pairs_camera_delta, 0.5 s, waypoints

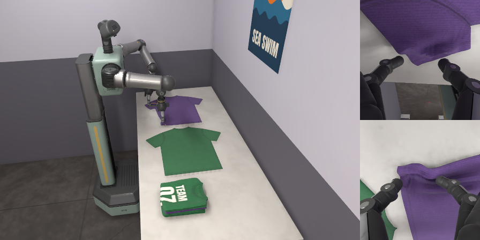R -139 -16 2049, 1 84 54, -15 -54 83, 52, tips 0 -37 145, 23 102 130, 0 33 147, -23 99 132. L -282 -165 2295, -12 85 52, 15 53 -83, 54, tips 0 39 145, 23 -102 129, 0 -33 147, -23 -98 133. Base. Camera 1939, -1 -84 -54

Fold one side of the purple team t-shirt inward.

R: position x=+0 y=+8 z=+5 rotation rx=+0.0 ry=+0.1 rz=+0.0 grip=-3 thumb thumb_x=+0 thumb_y=+2 thumb_z=+0 index index_x=+0 index_y=+1 index_z=+0 middle middle_x=+0 middle_y=-1 middle_z=+0 ring ring_x=+0 ring_y=+4 ring_z=-3 | L: position x=+0 y=+7 z=+6 grip=-5 thumb thumb_x=+0 thumb_y=-4 thumb_z=+0 index index_x=+0 index_y=-1 index_z=-2 middle middle_x=+0 middle_y=+0 middle_z=+0 ring ring_x=+0 ring_y=-6 ring_z=-5
